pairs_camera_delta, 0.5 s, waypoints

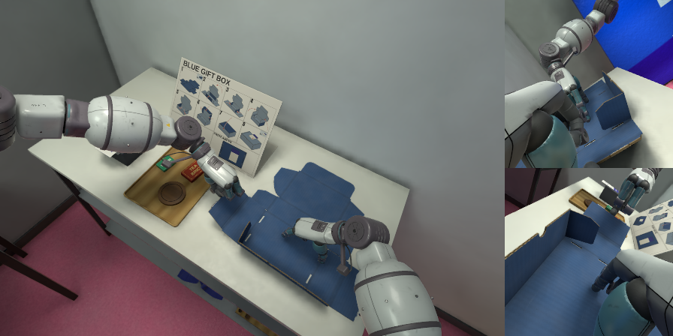R 157 245 910, -8 58 81, -80 -52 30, 82, tips 21 -14 151, 22 122 155, 8 54 93. L -72 99 924, 23 72 66, -80 -25 55, 6, tips 24 -23 134, 30 -44 90, 8 -55 93. Camera 883, 7 -60 -80

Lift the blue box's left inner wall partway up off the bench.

R: position x=+0 y=+17 z=+16 rotation rx=-0.8 ry=-0.2 rz=-0.8 grip=-15 thumb thumb_x=+0 thumb_y=+9 thumb_z=+2 index index_x=+3 index_y=-13 index_z=+3 middle middle_x=+0 middle_y=+0 middle_z=+0 | L: position x=+13 y=-4 z=-14 rotation rx=-0.2 ry=+0.0 rz=+0.0 grip=-1 thumb thumb_x=+0 thumb_y=-1 thumb_z=-1 index index_x=+0 index_y=+0 index_z=+0 middle middle_x=+0 middle_y=+0 middle_z=+1
